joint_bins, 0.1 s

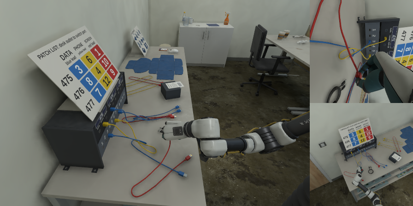R joints 18 24 94 -22 -77 -5, 486 -512 113, -15 -70 -70, 98 -22 0, 2, tips 15 35 124, 16 59 125, 7 45 62, -10 42 56, -22 42 51. Torso joints 376. Base. Camera 739 -17 683, -28 -76 -58, -94 35 0

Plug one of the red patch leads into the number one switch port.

124 135 134 142 134 120 1 128 128 128 128 128 128 128 128 128 128 128 128 128 128 128 128 128 128 128
